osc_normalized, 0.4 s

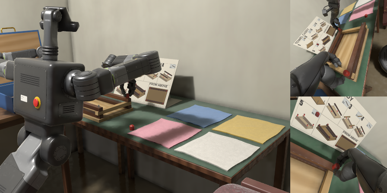R 534 26 863, 0 0 -100, 99 -17 0, 14, tips 16 32 124, 24 63 125, 6 60 125, -10 43 56, -22 41 51. L 354 360 905, 0 0 -100, -71 71 0, 38, tips 15 -20 124, 24 -73 125, 6 -73 125, -10 -41 66, -21 -39 59. Base. Camera -675 -1133 1349, 73 62 -29, 64 -77 -3

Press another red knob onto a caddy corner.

[-0.007, -0.002, -0.066, 0.000, 0.000, 0.000, 0.99, -0.007, -0.001, 0.001, 0.000, 0.000, 0.000, 0.000, 0.000, 0.000, 0.000, 0.000, 0.000, 0.000, 0.000, 0.000, -0.006, 0.000, 0.003, 0.000, 0.000, 0.000, 0.21, 0.000, 0.000, 0.000, 0.000, 0.000, 0.000, 0.000, 0.000, 0.000, 0.000, 0.000, 0.000, 0.000, 0.000, 0.000, 0.000, 0.000, 0.000]
